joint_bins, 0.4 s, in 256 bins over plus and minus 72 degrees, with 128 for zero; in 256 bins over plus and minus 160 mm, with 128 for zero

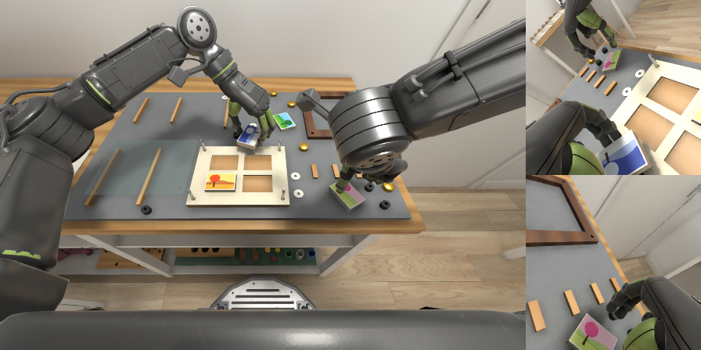R joints 144 26 -128 140 99 -84 149, 327 -184 73, 0 0 -100, 58 -81 0, 53, tips 15 13 124, 24 81 126, 6 81 125, -10 40 66, -22 39 60. L joints 86 25 -72 81 114 -84 -55, 467 28 69, 0 0 -100, 36 93 0, 41, tips 15 -18 124, 24 -74 125, 6 -74 125, -10 -42 56, -22 -41 51. Torso joints 270. Base. Head 0 54. Camera 95 -1 409, 59 0 -81, 0 -100 0

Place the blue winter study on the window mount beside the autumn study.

126 126 125 127 130 127 136 141 128 128 128 128 128 128 128 128 128 128 128 128 128 128 128 128 124 128 129 134 116 110 71 128 128 128 128 128 128 128 128 128 128 128 128 128 128 128 128 128 128 128 128 128
